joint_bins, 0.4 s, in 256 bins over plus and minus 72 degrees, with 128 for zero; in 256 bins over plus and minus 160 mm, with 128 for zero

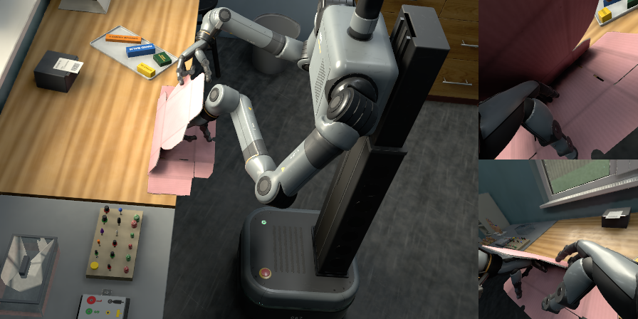R joints -4 23 11 115 76 -82 13, 469 -213 891, -24 76 -60, 97 25 -7, 50, tips 17 1 123, 28 90 125, 6 44 75, -13 40 67. L joints 28 19 -67 102 2 -83 71, 463 -55 783, -8 2 -100, -99 9 8, 96, tips 17 11 122, 29 -106 124, 6 -108 124, -12 -32 90. Torso joints 657. Base. Camera 445 1206 2095, -8 -67 -74, -99 -1 11

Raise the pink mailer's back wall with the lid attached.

130 129 127 127 128 128 128 131 128 128 128 128 129 129 128 128 128 128 128 128 128 128 128 128 128 128 128 230 128 128 128 128 128 128 128 128 129 128 128 128 128 128 128 128
